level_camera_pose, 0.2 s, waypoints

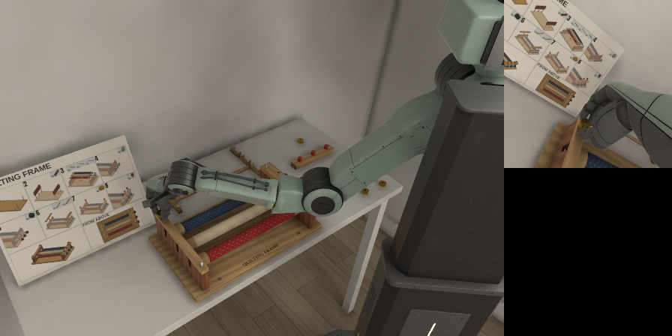R -231 925 922, -3 100 4, -54 -5 84, 13, tips 18 40 148, 32 73 149, 9 71 149, -13 52 68. Base. Camera 1871, 2 63 78, 100 -4 0
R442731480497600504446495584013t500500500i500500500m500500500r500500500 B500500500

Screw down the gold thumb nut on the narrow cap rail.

R442731480497600504446495584000t496500499i501499500m499500500
